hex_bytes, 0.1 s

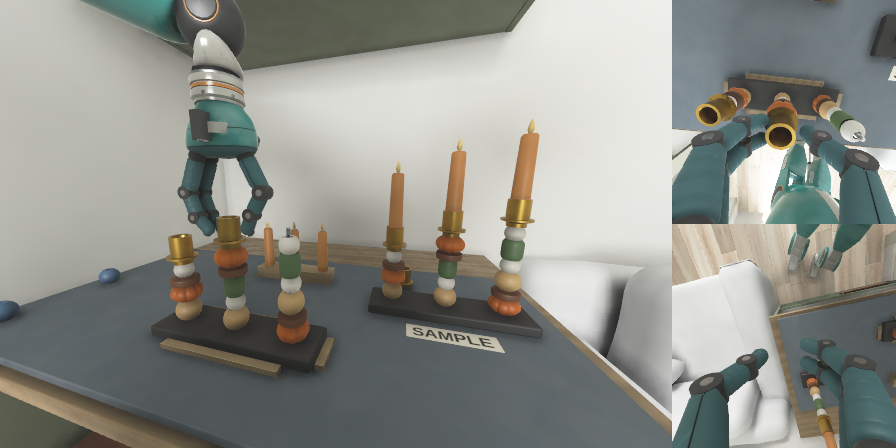R 254 -49 56, 1 100 0, -91 1 42, 34, tips 0 -26 146, 12 25 147, -12 25 147. L -144 57 299, 0 100 0, 98 1 -21, 34, tips 0 26 145, 12 -25 147, -12 -25 146. Base. Head 46 11. Camera 246, 0 19 98, 100 0 0

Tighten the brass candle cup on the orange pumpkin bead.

800800800800800800BB18008008008008008008008008008038048028057FE585BB0800800800800800800800800800800800800800800
